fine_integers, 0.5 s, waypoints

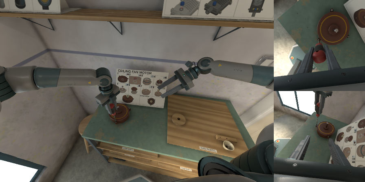R 511 -298 1150, 13 77 -62, 99 -17 0, 60. L 540 8 1047, 0 0 -100, 59 -81 0, 33. Base. Camera 133 -27 1593, 68 -21 -70, -29 -96 0
51111,-29778,114994,-18438,-15540,-8930,6035,54039,803,104689,29834,9786,55,3272,0,0,0

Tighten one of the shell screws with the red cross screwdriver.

51133,-29762,114987,-18439,-15538,-8924,6035,53828,731,104295,29953,-9420,-10,2283,14,-5,2
